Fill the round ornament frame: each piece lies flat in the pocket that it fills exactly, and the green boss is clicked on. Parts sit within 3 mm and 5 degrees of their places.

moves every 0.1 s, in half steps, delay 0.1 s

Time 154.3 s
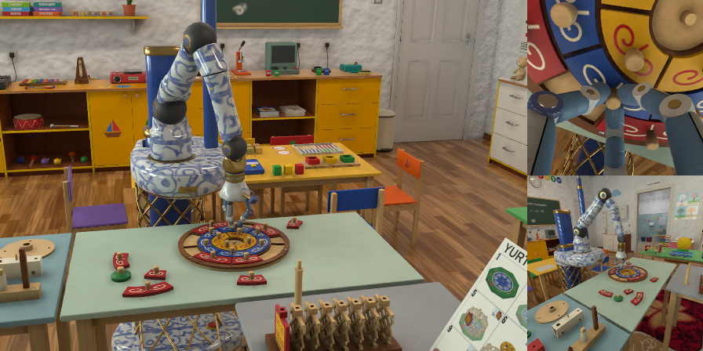C518 R481675668500600501402500481008t500486646i509506646m489506646e461536677

Rt499509495m510495495
Rt499511495i487491492m511494494
Rt499512494i485490490m513493493
Rt499509496i488492493m510495495
R503504496t500503499i496497498m503498499
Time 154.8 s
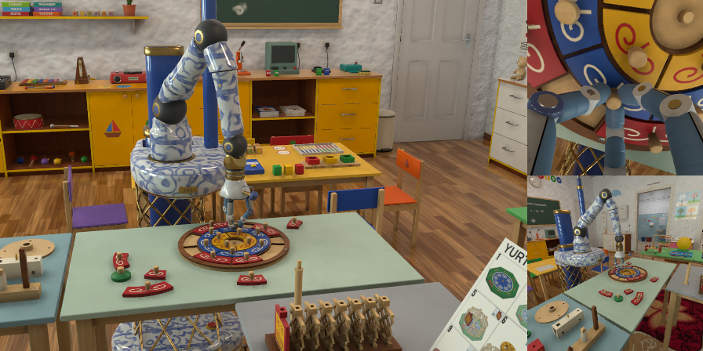C518 R481674669500600497402500481009t500486646i509507647m489506646e464536680

Rt500499500i501500500m499500500
Rt500499500i501501500m499501500
Rt500498500i502501500m498501500
Rt500498500
R502502499t500497500i502501500m498501500
Rt500498500i503502500m498501500
R503496496t500497500i505502500m496502500
R503482496t500494500i508504500m493504500
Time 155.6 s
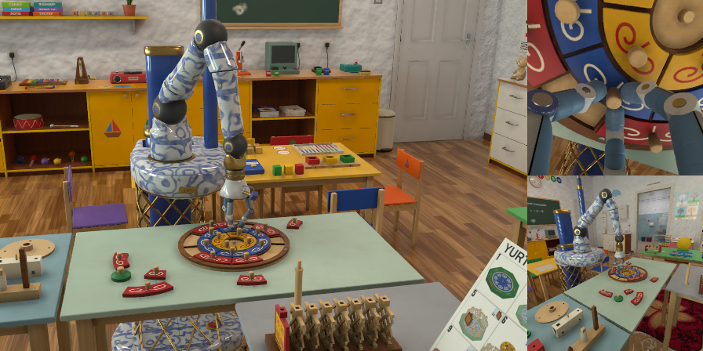C518 R481674669500600498402500481017t500482646i513509647m486508646e463535681

R504470500503500501500i507503500
R511466503
R525472507503498501500
R550486515503494501500
R574498525503490501500e523494533
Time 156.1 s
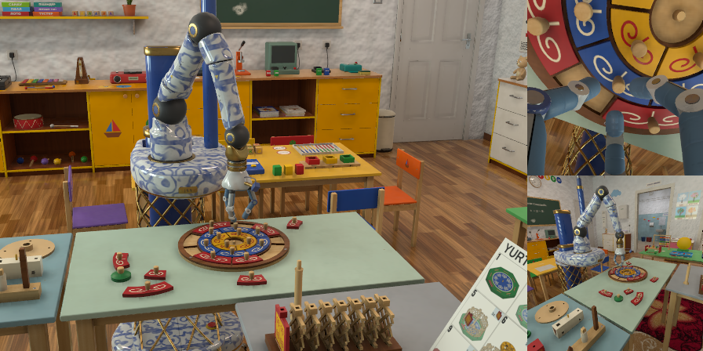C518 R484666670500600499402500480031t500476646i520512647m479512646e460531685

R597504535503488501500
R610504541500488500500
R617504544500488500500
R613508542502488499500
R601512537501488497500
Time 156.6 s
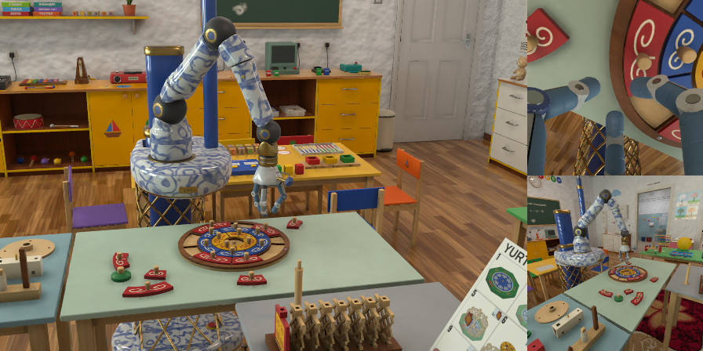C518 R511666681499600500405499469032t500476646i520512647m479512646e474537690

R584514531499490498500
R557514521499494498500
R534512511
R515508503500498500500
hold
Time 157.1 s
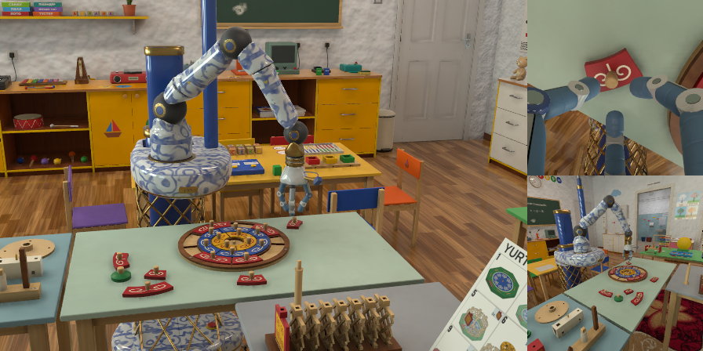C518 R527669688500600500407500463032t500476646i520512647m479512646e482542694

hold
hold
hold
R504512500t500504500i496498500m504498500e498490513
R504520500t500505500i496497500e504496511
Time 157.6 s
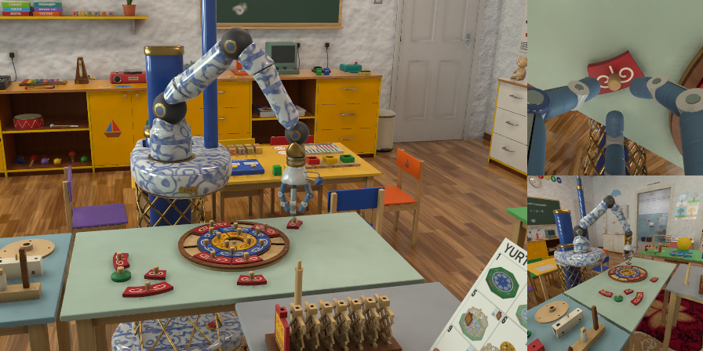C518 R527669688500600500407500463032t500476646i520512647m479512646e482543693

R504528500t500505500i496497500m504498500e510500517
R504530500t500505500i495497500m504498500e512502521
R503526498t500505500i495497500m504498500
R503522498t500505500i495497500m504498500
R503514498t500505500i495497500m504497500
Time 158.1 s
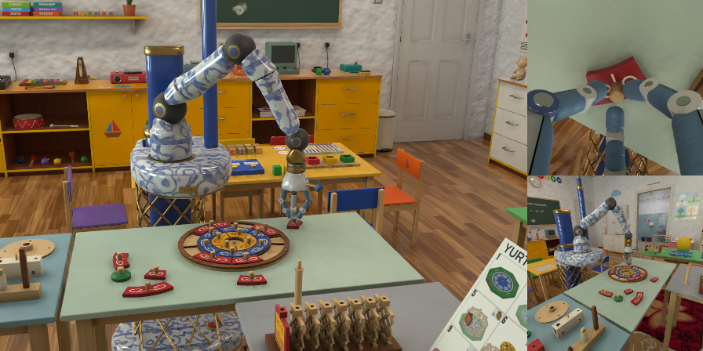C518 R528675688500600500407500463015t500485647i513507647m486508647e485547692

R503510498t500505500i495497500m504497500
Rt500500499i499500500m505497500
Rt500504498i493496496m506497497
Rt500509495i487493492m512494492
Rt500512494i485492490m514493490
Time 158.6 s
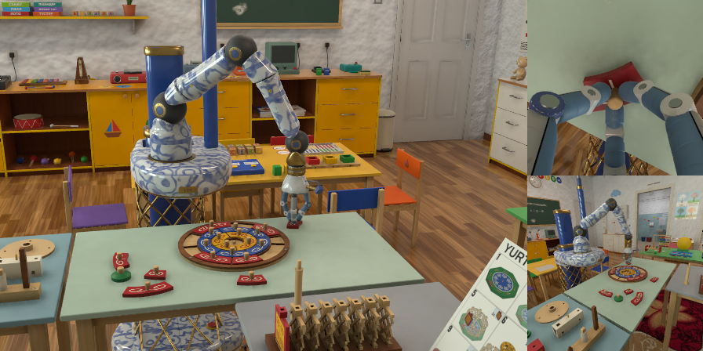C518 R528676688500600500407500463009t500488646i511506647m488506647e485547692

R503502498t500509496i488494493m511494493
R503490498
R501476497
R492460491502498499500i488493493m512494494
R479452480502494499500
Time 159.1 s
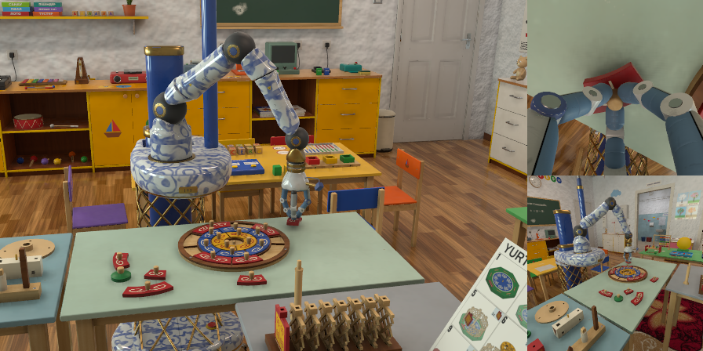C518 R526669687501600500408501462009t500488646i510506646m488507646e482543692

R455458461500486500500t500509495i487493492m512493493
R436468447501478502500t500510495i486492492m513492492
R417484434501474502500m514492492
R406498427501470502500t500511495i485492491m515492491
R400504421501468502500t500512494i484491490m516491490
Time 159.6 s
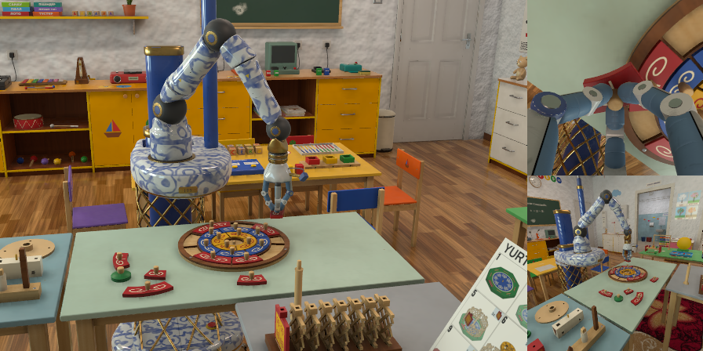C518 R505663671501600500419501442008t500489646i510506646m489507646e466535684

R400504421500470500500e425474473
R401502422500470500500t500511494
R401502422501468502500
R401504422499468503500
R404504423498470501500
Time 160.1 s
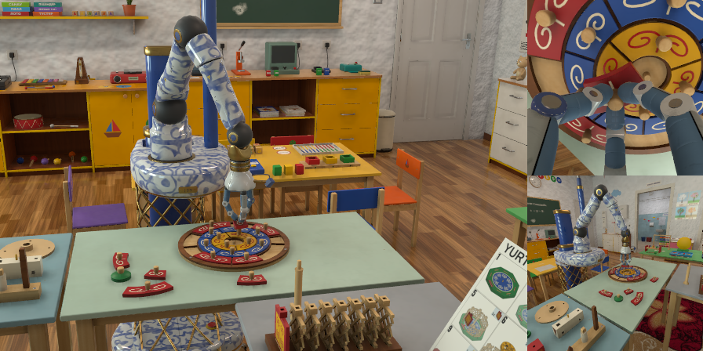C518 R477663650501600500439500421008t500489646i510506646m489507646e446533672

R403504421497470504500
R404504423498470508500
R419506433495472512500e459490505
R438510447493478516500e485488511
R461520467492486518500
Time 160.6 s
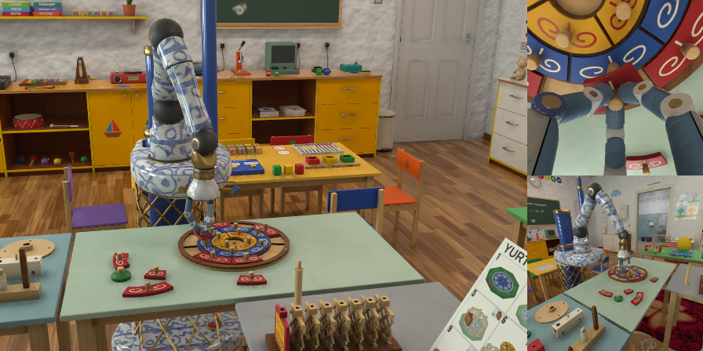C518 R455665633492600496460493409008t500489646i510506646m489507646e433536666

R483530482491494517500
R497532490493498513500
R503526496496500509500
R503514498497500506500
R503506498
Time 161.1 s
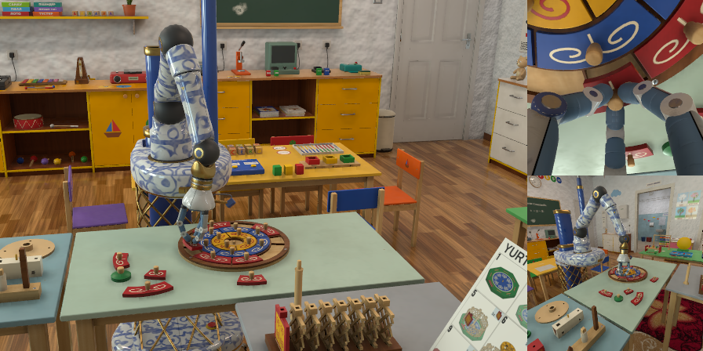C518 R453670632484598491462486409008t500489646i510506646m489507646e441539664

hold
hold
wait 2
R502502495500500500500
hold
hold
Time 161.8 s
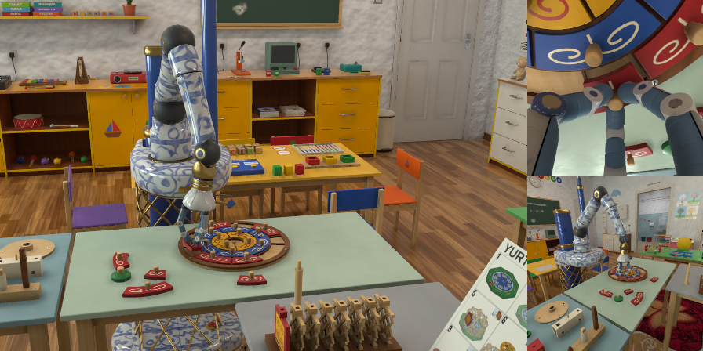C518 R453670632484598491462485409008t500489646i510506646m489507646e442539664

hold
R503512498499504498500
R505520497496506497500
R507516496496504497500
R506510499
R504508500503500494500
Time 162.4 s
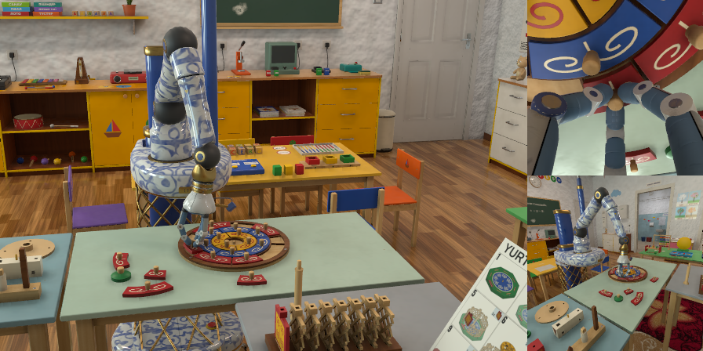C518 R454673632485598490459484410008t500489646i510506646m489507646e444541664

R503506496508500486500
R498508492513500479500
R495512491514500476500
R496508493508500482500
hold
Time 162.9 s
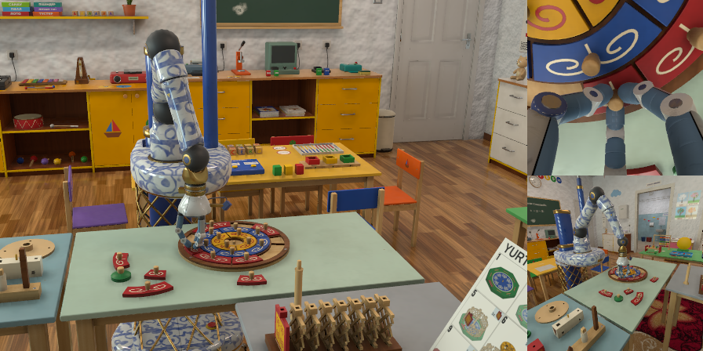C518 R453674631500600498458498409008t500489646i510506646m489507646e427543659

hold
hold
R503506496t500508496i487493493m512492493
Rt500503499i495498498m504497498
Rt500499500i501500500m499500500
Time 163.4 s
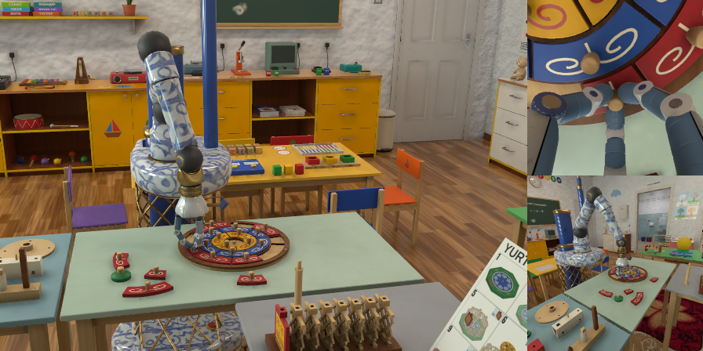C518 R453674631502600498458499409009t500488646i510506647m488507646e426543658

Rt500499500i501501500m499501500
Rt500498500i502501500m499501500
Rt500498500i502501500m499501500
Rt500496500i503502500m498502500
Rt500497500
R503496498t500497500i504502500m497501500
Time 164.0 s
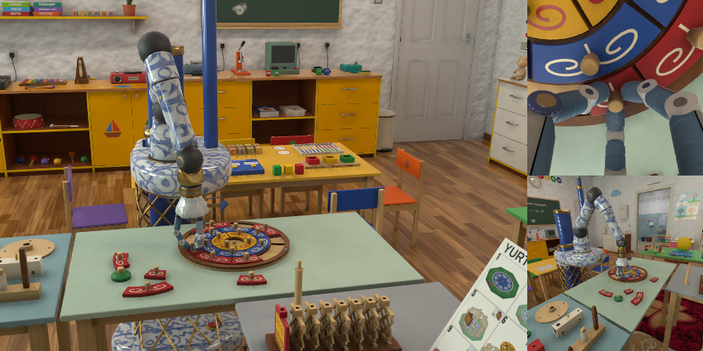C518 R453675631502600498458499409018t500483646i514509647m485510647e426543658

R503482498501500502500t500493500i507504500m494503500
R502468495t500493500
R500464491503506501500
R495470482504518503500i502501500
R485486469502536503500
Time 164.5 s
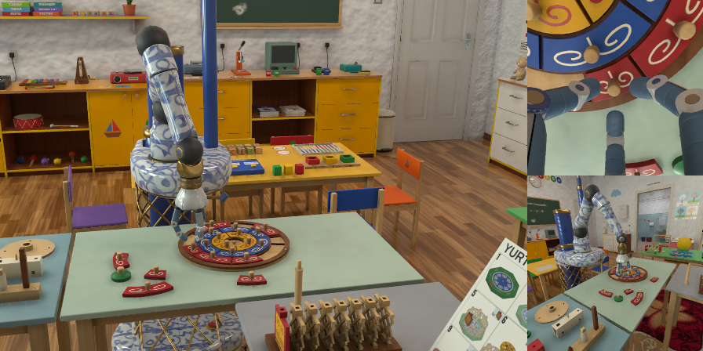C518 R452667630501600500452500412032t500476646i521512647m479512647e424539662

R477498455501554502500
R470504443501572502500e491492508
R464504435501584502500
R462504432500588500500
R461504430498588501500
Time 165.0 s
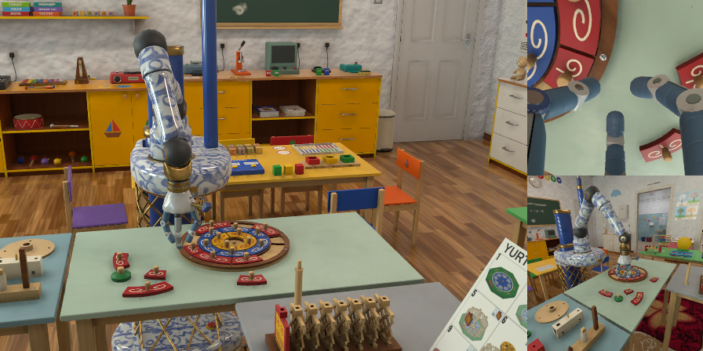C518 R443666616501600501408501461032t500476646i521512647m479512647e423543659

R461506430499588503500
R463508434499586503500
R467512441498578501500
R473514451498564501500
R483514466498542501500e493494504
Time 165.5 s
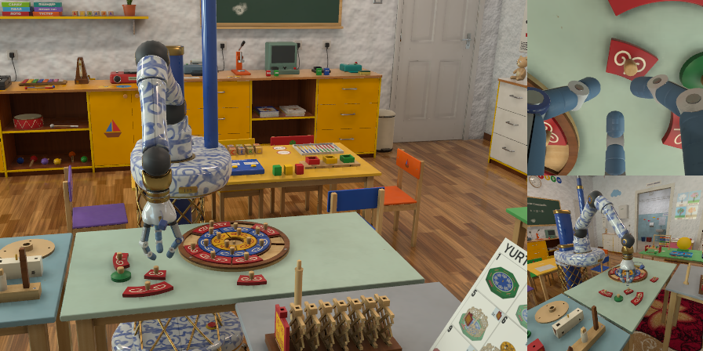C518 R433668600500600501406500534032t500476646i521512647m479512647e426551653

R492510477498522501500
R496506489500510500500
R502504495500502500500
hold
hold
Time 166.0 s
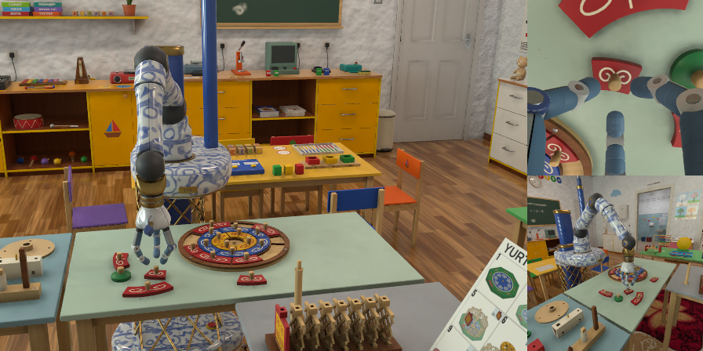C518 R432669598500600500410500544032t500476646i521512647m479512647e425553652

R505510497t500504500i496497500m504498500
R505520497i495497500m504497500
R503528496t500504500m504497500
R503530496t500504501i495497500m505497500
R503526496t500504501i495497500m505497500
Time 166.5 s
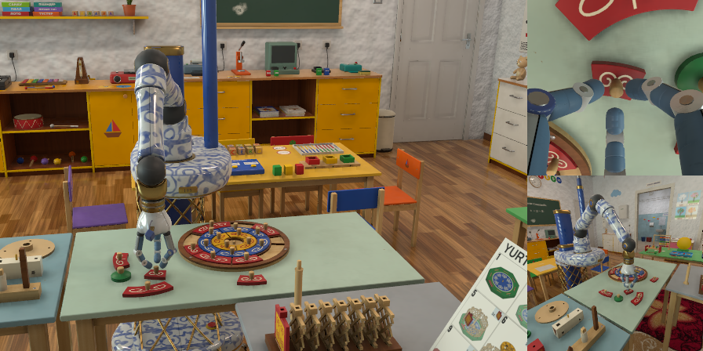C518 R432674598500600500410500544020t500482647i515509647m484509647e425556650

R503520496t500505500i495497500m505497500
R503514496t500506500i495497500m505497500
R503508496t500506500i495497500m505497500
Rt500501499i498499499m501499499
Rt500505496i492496495m507496495
Rt500510494i486492491m513493491
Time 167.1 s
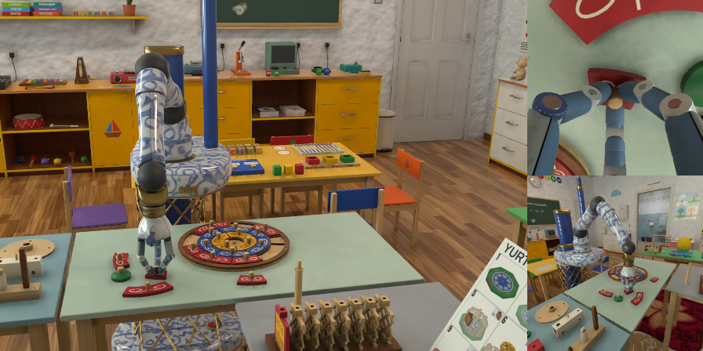C518 R432676598500600500410500544011t500486647i511506648m488507647e426557649

Rt500513493i483490489m517491489
hold
R502490495i484491490m516491491
R503476496
R514460504500492500500
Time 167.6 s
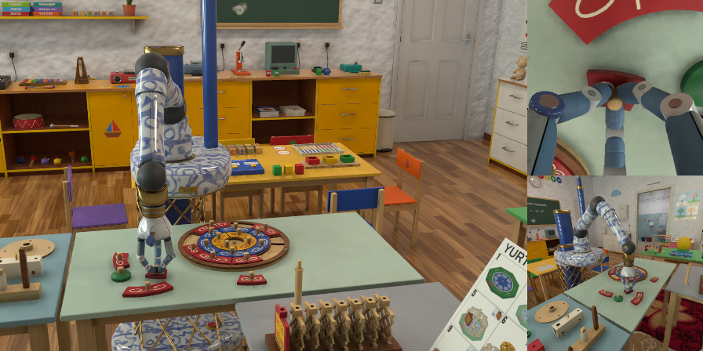C518 R432673598500600500410500544008t500487646i510506646m489506646e426555650

R528452514500482500500
R552456531501468502500
R577470546501452502500
R597486558500438500500
R606496566502430499500e524450544
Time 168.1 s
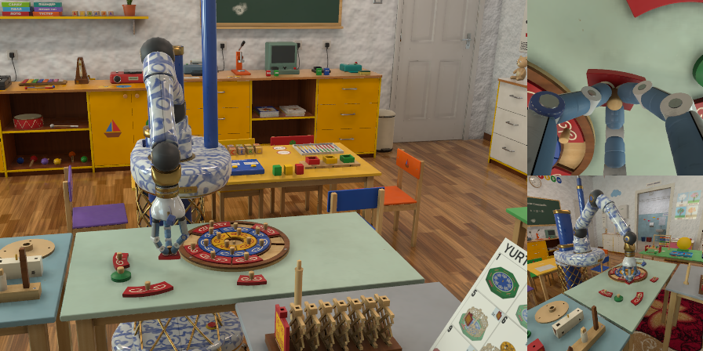C518 R445664606500600499401500516008t500487646i510506646m489506646e432544658

R612502572503426501500e530458541
R613504570502428499500
R614504572502428499500
R613502570502428499500
R613502570502428499500
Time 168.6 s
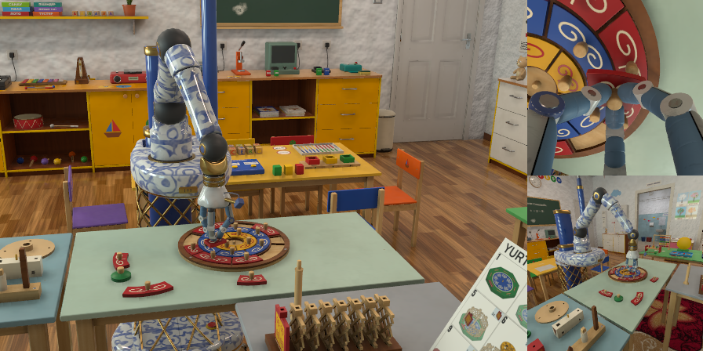C518 R475663626500600500413499450008t500487646i510506646m489506646e443541663

R614504572502426499500e541482532
R614504572501426497500e536488528
R609504567501430493500
R593506560502440487500
R574510546502452483500
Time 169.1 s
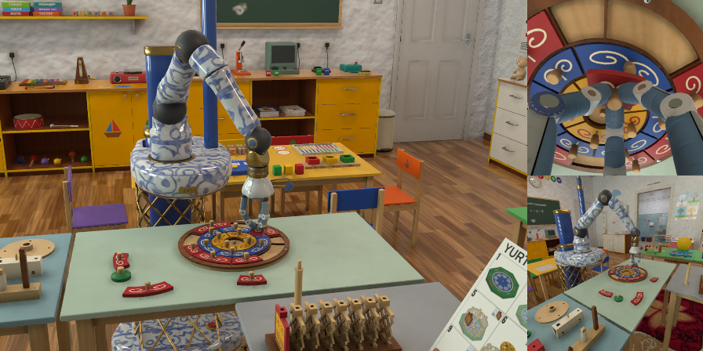C518 R504663646503600500464501407008t500487646i510506646m489506646e454544665

R548520528503470480500
R527532515504484482500
R511534503503494485500
R503528498501498490500
R501516497502500495500
